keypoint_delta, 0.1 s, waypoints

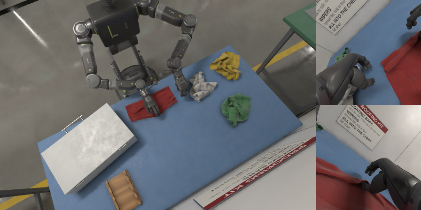R -78 1139 407, 30 77 -57, 36 -64 -68, 30, tips 15 24 125, 23 69 125, 6 69 125, -10 40 66, -21 39 59. L 87 1121 553, 4 100 -7, -47 9 88, 32, tips 15 -23 125, 24 -70 125, 6 -70 126, -10 -40 67, -21 -39 60. Base. Camera 2019, -6 92 38, 100 6 0

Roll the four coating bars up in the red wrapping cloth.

R498499499498504506502500498t500500500i500500501m500500500r500500501l501500500 L499501499499500504502499496t500500500i499500500m500500500r500500500l500500500 B500500500
